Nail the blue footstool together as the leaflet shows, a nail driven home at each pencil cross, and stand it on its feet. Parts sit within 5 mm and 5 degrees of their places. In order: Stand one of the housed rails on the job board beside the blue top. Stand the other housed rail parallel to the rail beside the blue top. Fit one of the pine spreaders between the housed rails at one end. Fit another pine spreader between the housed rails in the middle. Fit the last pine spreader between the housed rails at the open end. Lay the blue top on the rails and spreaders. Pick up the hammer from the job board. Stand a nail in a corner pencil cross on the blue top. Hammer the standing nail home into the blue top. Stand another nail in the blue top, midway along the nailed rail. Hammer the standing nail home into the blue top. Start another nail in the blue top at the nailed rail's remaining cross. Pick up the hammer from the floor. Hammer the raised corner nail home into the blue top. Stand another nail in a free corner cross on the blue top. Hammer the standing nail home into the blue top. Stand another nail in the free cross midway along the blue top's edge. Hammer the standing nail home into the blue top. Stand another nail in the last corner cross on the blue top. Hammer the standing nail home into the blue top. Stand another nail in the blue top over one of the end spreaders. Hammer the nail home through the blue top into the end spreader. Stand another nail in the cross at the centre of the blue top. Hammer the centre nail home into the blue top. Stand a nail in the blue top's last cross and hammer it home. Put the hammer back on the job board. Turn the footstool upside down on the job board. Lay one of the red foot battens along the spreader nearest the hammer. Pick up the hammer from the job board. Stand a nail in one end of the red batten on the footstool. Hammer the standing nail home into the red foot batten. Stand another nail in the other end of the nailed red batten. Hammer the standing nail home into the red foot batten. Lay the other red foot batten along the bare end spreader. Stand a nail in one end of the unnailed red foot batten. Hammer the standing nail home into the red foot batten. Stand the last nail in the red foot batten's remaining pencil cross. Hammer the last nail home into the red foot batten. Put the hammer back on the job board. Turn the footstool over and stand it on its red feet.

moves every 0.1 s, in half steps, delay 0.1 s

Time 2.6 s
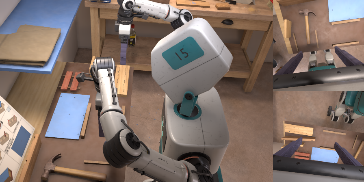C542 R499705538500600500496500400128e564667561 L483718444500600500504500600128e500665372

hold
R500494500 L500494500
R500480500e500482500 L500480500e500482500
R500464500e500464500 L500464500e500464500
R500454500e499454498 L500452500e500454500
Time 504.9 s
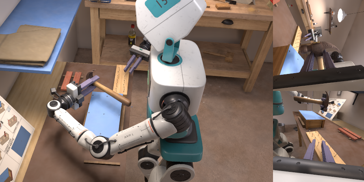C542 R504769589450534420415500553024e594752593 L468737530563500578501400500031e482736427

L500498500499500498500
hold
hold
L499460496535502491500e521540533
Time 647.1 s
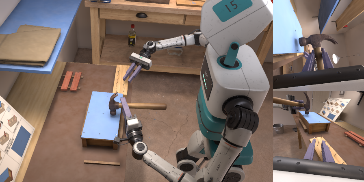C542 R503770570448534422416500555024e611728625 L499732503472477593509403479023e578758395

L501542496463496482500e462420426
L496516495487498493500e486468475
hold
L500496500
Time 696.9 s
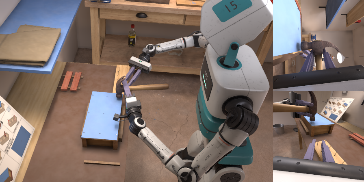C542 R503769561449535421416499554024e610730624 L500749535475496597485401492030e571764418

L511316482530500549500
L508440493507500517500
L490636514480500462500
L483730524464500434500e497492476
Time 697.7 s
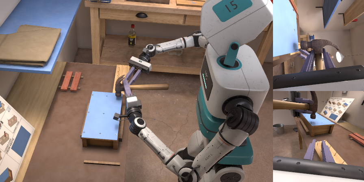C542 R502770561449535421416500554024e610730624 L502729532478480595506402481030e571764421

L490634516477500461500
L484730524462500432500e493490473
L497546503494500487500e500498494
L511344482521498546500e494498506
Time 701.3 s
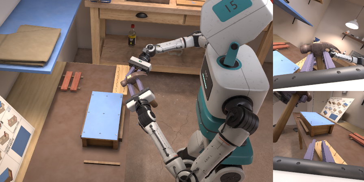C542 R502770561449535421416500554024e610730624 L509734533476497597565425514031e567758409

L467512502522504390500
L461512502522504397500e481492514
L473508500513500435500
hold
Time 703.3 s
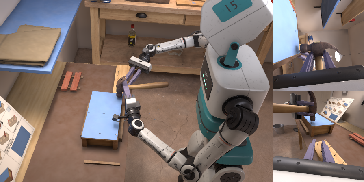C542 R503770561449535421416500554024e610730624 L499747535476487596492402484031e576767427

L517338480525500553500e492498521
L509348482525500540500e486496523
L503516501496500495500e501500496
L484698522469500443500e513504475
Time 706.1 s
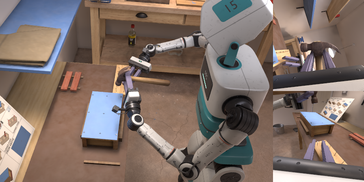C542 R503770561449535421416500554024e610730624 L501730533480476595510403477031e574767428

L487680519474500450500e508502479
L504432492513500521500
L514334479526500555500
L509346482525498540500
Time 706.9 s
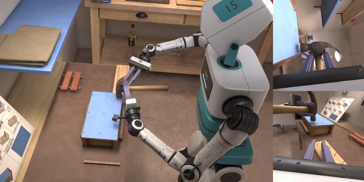C542 R503769561449535421416500554024e610730624 L500748535476488596491401486031e576767427

L515350481515500548500e482492497
L510400491490500520500
L511524501460500486500
L504544499472498484500
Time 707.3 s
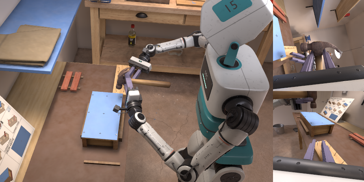C542 R502770561449535421416500554024e610730624 L502735533478495597503400496030e568762417

hold
hold
L500494500500500500500
hold
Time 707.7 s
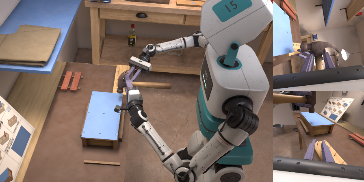C542 R502770561449535421416500554024e610730624 L502737533477500597500400500030e567760416

hold
L520488498490500547500
L539482496479500593500
L539484498474500609500
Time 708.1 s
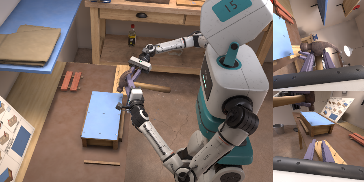C542 R502770561449535421416500554024e610730624 L506735533477500597534406508030e568761414

L529488499474500609500
L523490499476500608500
L520492498477500600500
L513494500484500562500
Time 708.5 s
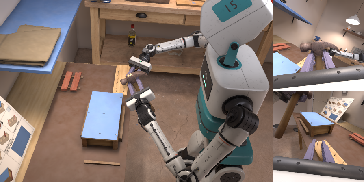C542 R502770561449535421416500554024e610730624 L512734533477500597590463521030e568759410

L504498499495500523510
hold
L500500500
hold
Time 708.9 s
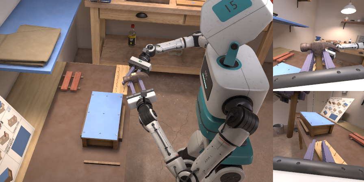C542 R502770561449535421416500554024e610730624 L512734533477500597594472522040e568759409

hold
hold
L500498500500500500460
hold
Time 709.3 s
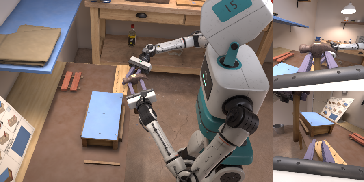C542 R502770561449535421416500554024e610730624 L512734533477500597594472522041e568759409

hold
hold
hold
L500498500
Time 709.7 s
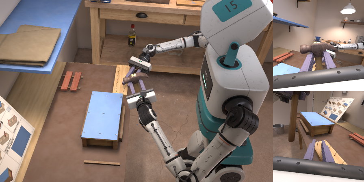C542 R502770561449535421416500554024e610730624 L512734533478500597594472521033e568759409

L500498500502500493500
L494500500511500455500
L484504501520500412500
L479506500525500393500
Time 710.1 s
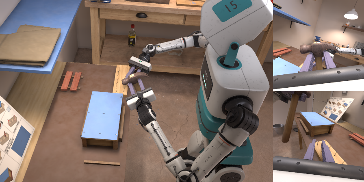C542 R502770561449535421416500554024e610730624 L510734533477500597578441518033e568760411

L475506500526500391500e496502514
L466510500526500391500
L461512502524500398500
L473508502515500436500
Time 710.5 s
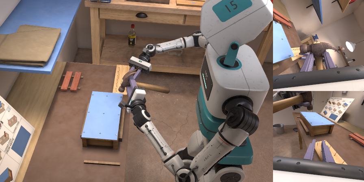C542 R502770561449535421416500554024e610730624 L503737533478500597509400502033e567760415

hold
hold
hold
L521470500489500545500
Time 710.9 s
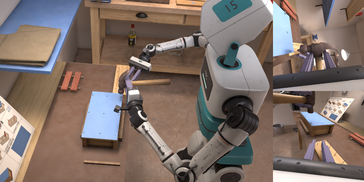C542 R502770561449535421416500554024e610730624 L502737533477499597500400499033e567760416

L539444498477500593500
L539442498474500611500
L529458499474500609500
L523466499476500608500
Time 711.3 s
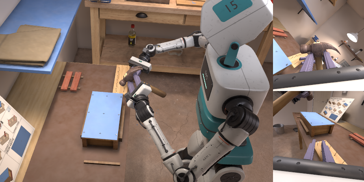C542 R502770561449535421416500554024e610730624 L509727533477500597569430517033e564757411

L520470498478500602500
L512482498486500561500
L504494499494500521510
L500500500499500503508
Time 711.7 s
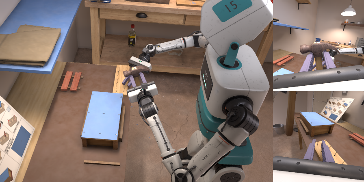C542 R502770561449535421416500554024e610730624 L512723533477500597594473522033e562754408

hold
hold
hold
hold
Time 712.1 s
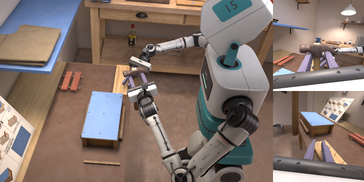C542 R502770561449535421416500554024e610730624 L512724533477501597593472522041e562754408

L500498500501500502460
L500498500501500502460
L500498500500500500490
L500498500500500500490
L500498500502500493490
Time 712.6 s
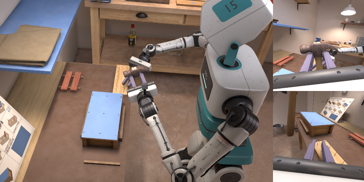C542 R502770561449535421416500554024e610730624 L512724533477500597594473522033e562754408

L494508500513500454500
L484520501522500411500
L477528501525500393500
L475532502526500391500e512516519
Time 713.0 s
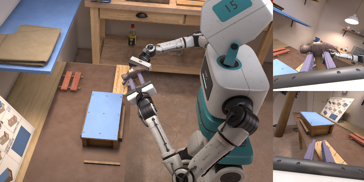C542 R502770561449535421416500554024e610730624 L509727533477500597572432517033e565758411

L467544502526500391500
L460550500524500398500
L475534500516500438500
L492510501504500480500
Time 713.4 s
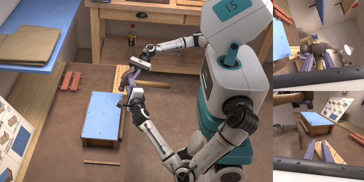C542 R502770561449535421416500554024e610730624 L502737533478500597503400500033e567761416

L500498500499500498500
hold
hold
L501470502528502508500e539534549
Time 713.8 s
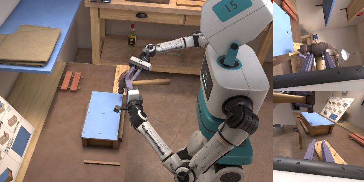C542 R502770561449535421416500554024e610730624 L502737533477500597500400500033e567760416

L497444499555502514500e571558605
L494436495566500515500
L496450493550498511500
L499476496523498505500
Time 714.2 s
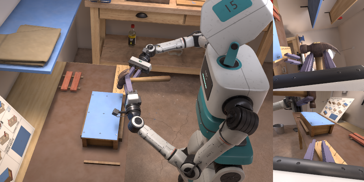C542 R502770561449535421416500554024e610730624 L501727533481462591509407463033e579769438

L492586515486500477500
L483732539452500440500
L492646521470500464500
L509398482520500529490e497498518
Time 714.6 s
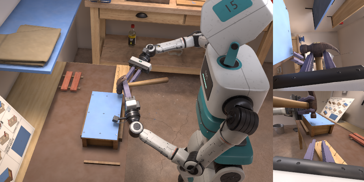C542 R503769561449535421416499554024e610730624 L499746536474477594490404473035e581770434

L511342469535500545467e494498533
L509374481526500528500
L499558511486500483500
L482728537452500442500
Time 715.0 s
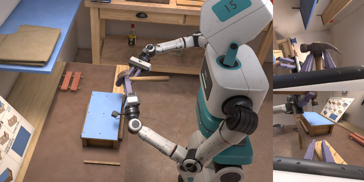C542 R503770561449535421416500554024e610730624 L501727533480460589508409460032e580770437

L490646520471500463500
L509396481522500529500e497498516
L511340467535500545500
L508372479524500530500
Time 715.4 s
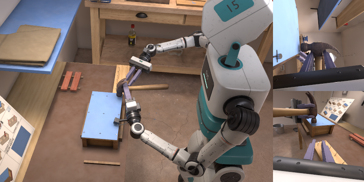C542 R502771561449535421416500554024e610730624 L500734534478464591503407464032e580770438

L499558509486500483500
L482726537453500439500
L490642520472500465500
L509392481522498531500e500500519
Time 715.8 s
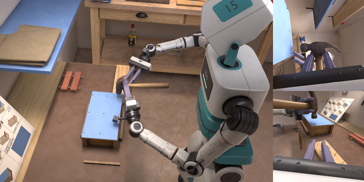C542 R503770561449535421416500554024e610730624 L499748537474479594488404476031e580769434

L511328463540498546500e499500536
L510370478528500529500e491494526
L499558509489500485500
L482726537454500441500
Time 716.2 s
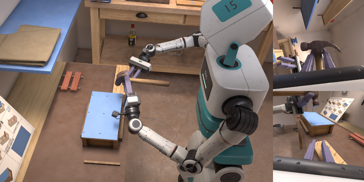C542 R503770561449535421416500554024e610730624 L501728533480460589508408461030e580770437

L490642520471500463500
L506388479522498529500
L504332465532496542500e488496523
L509372481522498529500
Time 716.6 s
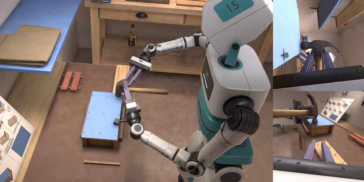C542 R502770561449535421416500554024e610730624 L500734534478463590503407463030e580770439

L499558509484500484500
L482726537452500440500
L487644519472500465500
L506386479525498532500e497498524
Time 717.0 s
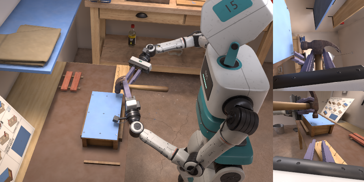C542 R503769561449535421416500554024e610730624 L500748538475480595488404476032e580770434

L507328462540498548500
L510370480526500529500
L499556509489502485500
L480724536454500441500
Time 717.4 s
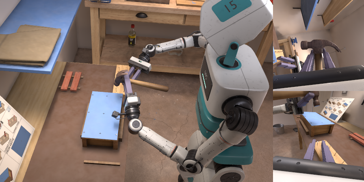C542 R503770561449535421416500554024e610730624 L501728533480460590508408461030e580770437

L488644521471500463500
L507388481522498529500e497498518
L507328464533496544500e491498524
L510370478524498530500e489494518
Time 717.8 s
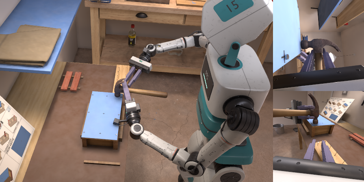C542 R502770561449535421416500554024e610730624 L500734534478464591503407464029e580770438

L499560509486500483500
L480728538453500439500
L488644521471500463500
L506390479522498529500
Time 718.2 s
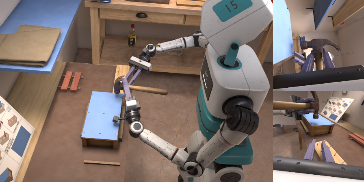C542 R503770561449535422416500554024e610730624 L500749537476476594490404473032e581770436

L507326464532496542500e490496520
L510374480522498529500
L497560511484500484500
L480726538452500440500
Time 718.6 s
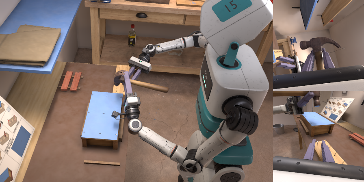C542 R502770561449535421416500554024e610730624 L501728533480460589508409460028e580770437

L488644521471498463500
L506392479522498529500e500500519
L511340467517500541500e478494490
L512410486479500519500
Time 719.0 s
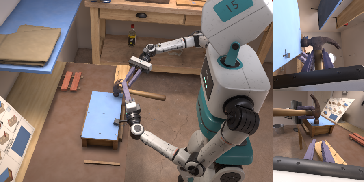C542 R502770561449535421416500554024e610730624 L500735534478465591502406465024e579769435

L513524502446500494500
L506544500446498488500
L501524497468498493500
hold
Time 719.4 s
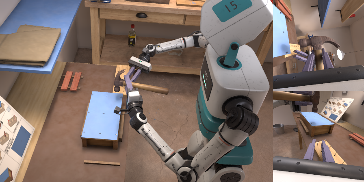C542 R502770561449535421416500554024e610730624 L502737533477499597500400499024e567761416

hold
hold
hold
R506478506 L491494484503492501500
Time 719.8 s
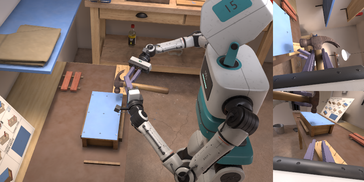C542 R502770561449535421416500554024e610730624 L502737533477500597500400500024e567761416

R509458508499500496500 L479492467504482501500
R508456491492498488500 L471488448509476501500
R504468472486498477500 L464486438511470501500
R502474461483500472500 L460484433509466501500
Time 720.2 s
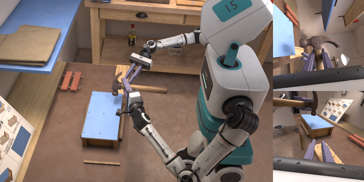C542 R504763560452535420416508554024e608725626 L497736525463495593501400495024e573763411

R502476460482500470500 L460482433509466503500
R503478457480498469500 L460482433511468503500
R501476456480498469500 L462486434511468501500
R501476458482500470500 L468488445509472501500
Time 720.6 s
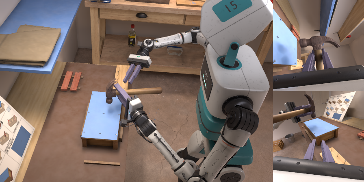C542 R504758551461534414421534550024e603726625 L488733510441489580503401488024e584768412

R503476457482500470500 L477490459506480500500
R503476457480498471500 L487492479503490501500
R499476458480498471503 L496498493
R501476458482500470500
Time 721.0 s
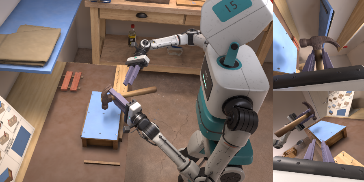C542 R504752541469529410431558543024e597729623 L484731502432486571505401485024e588771416

R501474458482500470515
R501474458480500471500
R499476458480500469515
R501476458481498468500
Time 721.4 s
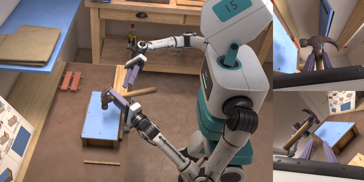C542 R504747532475523406447578533048e592731620 L484732502432486571505401485024e588771416

R501474458482498470500
R501474458482500470500
R499474458480500471500
R499474458480500471500
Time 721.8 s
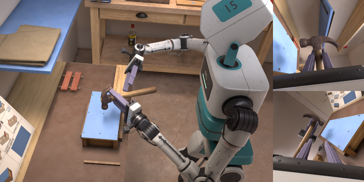C542 R504741523480515403467592521051e586734617 L484732503432486571505401485024e588771416

R500474460482500470500
R500474460482500470500
R500474460483500472500
R500478466485500478500
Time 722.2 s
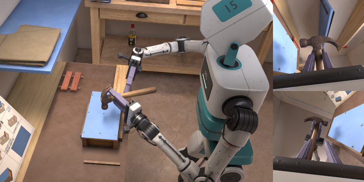C542 R504736514483505402489599507051e582736614 L484732503432486572505401485024e588771416

R499484477488500483500
R500492487493500490500
hold
R502500499500500500500
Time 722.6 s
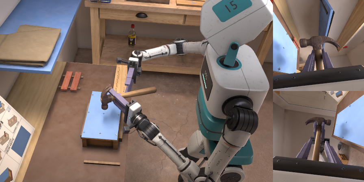C542 R504733509483499401500600499051e581737612 L484732503432486572505401485024e588771416

hold
R499500498500500500497
R496500480502500499500
R492498461503500501495
R489498451503500501500
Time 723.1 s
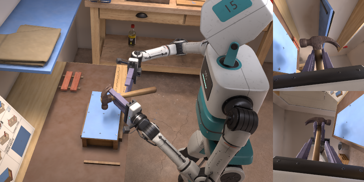C542 R503733506483500401500600500047e578738611 L484732503432486572505401485024e588771416

R489500451
R492500456
R494500462
R497498478
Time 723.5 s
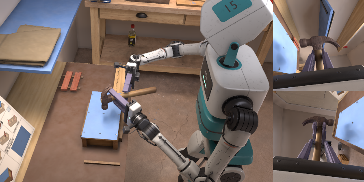C542 R501733496483501401500600501046e573739606 L484732502432486571505401485024e588771416

hold
hold
R500500500500500500460
R500500500500500500460
R502500499500500500460
